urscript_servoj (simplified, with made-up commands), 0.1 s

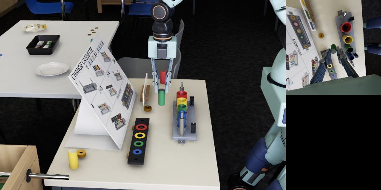R joints 4 26 -11 117 7 37 -109, 448 -95 936, 1 0 -100, -100 0 -1, 23. Torso joints 388. Base. Camera 408 1173 1548, 8 -89 -45, -100 -8 -2
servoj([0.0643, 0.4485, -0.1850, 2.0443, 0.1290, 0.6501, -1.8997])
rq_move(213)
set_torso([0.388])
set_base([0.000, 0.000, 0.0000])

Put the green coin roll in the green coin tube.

servoj([0.0285, 0.3323, -0.1950, 2.1353, 0.0981, 0.6769, -1.8560])
rq_move(230)
